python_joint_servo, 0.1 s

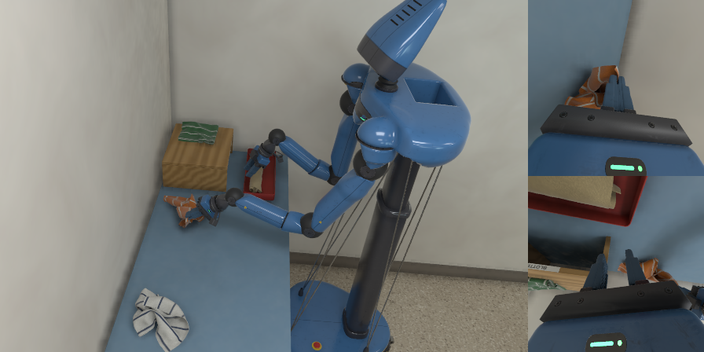R joints 6 -4 129 3 -95 -26, 482 -249 985, 50 0 -87, -30 94 -18, 34. L joints -18 18 83 -13 -48 -71, 705 51 952, 80 -9 -59, 59 -1 81, 2. Torso joints 728. Base. Camera 471 1508 2245, -3 -81 -59, -100 -3 9
right.servo_j([0.112, -0.076, 2.253, 0.053, -1.654, -0.448])
right.gripper.move(0.034)
left.servo_j([-0.315, 0.320, 1.443, -0.220, -0.842, -1.248])
left.gripper.move(0.002)
torso.move(0.728)
base.move(0.000, 0.000, 0.000)

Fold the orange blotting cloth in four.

right.servo_j([0.111, -0.075, 2.251, 0.052, -1.655, -0.447])
left.servo_j([-0.334, 0.300, 1.584, -0.260, -0.990, -1.230])
left.gripper.move(0.000)
base.move(0.000, 0.000, 0.001)
